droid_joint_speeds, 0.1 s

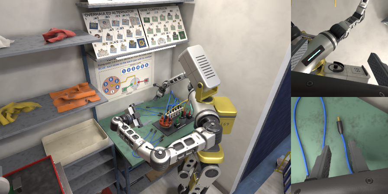R joints 67 104 -103 93 -75 24 -14, 333 -595 100, 51 -4 -86, -12 -99 -3, 32. L joints 83 33 -76 77 -15 92 -130, 387 38 413, -69 -71 -13, 41 -53 74, 110. Torso joints 475. Base. Camera 342 911 1043, 4 -86 -52, -100 -5 -1

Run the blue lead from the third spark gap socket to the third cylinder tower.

[0.04, -0.18, -0.28, -0.14, 0.25, -0.54, -0.30, 0.71, 0.00, 0.01, 0.00, 0.01, 0.00, 0.00, 0.00, 0.00, 0.000, 0.000, 0.000, 0.00]
